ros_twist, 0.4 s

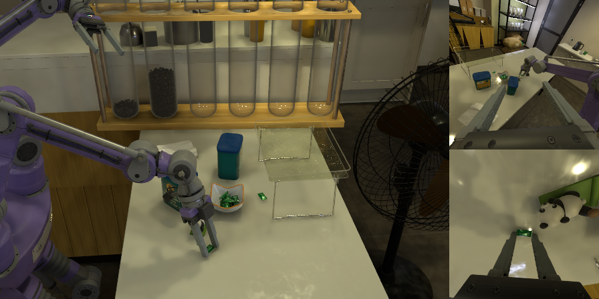R 543 -268 914, 24 -21 -95, 66 75 0, 32. L 283 144 1306, 52 -74 -43, -66 -66 35, 80. Camera 522 -1129 1779, 6 84 -55, 100 -8 -1

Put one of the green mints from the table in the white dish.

right_twist: {linear: {x: 0.025, y: 0.006, z: 0.073}, angular: {x: 0.03, y: -0.02, z: 0.37}}
right_gripper: {position: 0.030}
left_twist: {linear: {x: 0.000, y: 0.000, z: 0.000}, angular: {x: 0.00, y: 0.00, z: 0.00}}
left_gripper: {position: 0.080}
